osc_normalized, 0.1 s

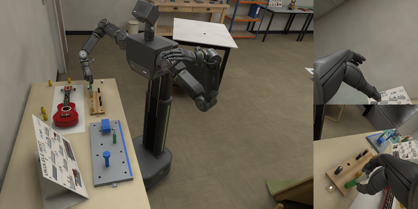R 260 -393 945, 0 0 -100, 27 96 0, 32, tips 12 17 104, 20 62 105, 6 62 105, -9 34 56, -18 33 50. L 311 381 1432, 56 -63 -53, -66 4 -75, 81, tips 13 10 103, 18 -89 104, 3 -90 105, -11 -90 102, -24 -88 86. Base. Camera 1039 948 1844, -62 -52 -58, -69 72 9

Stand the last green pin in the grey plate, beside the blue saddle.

[0.001, 0.003, -0.052, 0.000, 0.000, 0.000, 0.21, 0.000, 0.000, 0.000, 0.000, 0.000, 0.000, 0.000, 0.000, 0.000, 0.000, 0.000, 0.000, 0.000, 0.000, 0.000, 0.002, -0.001, 0.000, 0.000, 0.000, 0.000, -1.00, 0.000, 0.000, 0.000, 0.000, 0.000, 0.000, 0.000, 0.000, 0.000, 0.000, 0.000, 0.000, 0.000, 0.000, 0.000, 0.000, 0.000, 0.000]
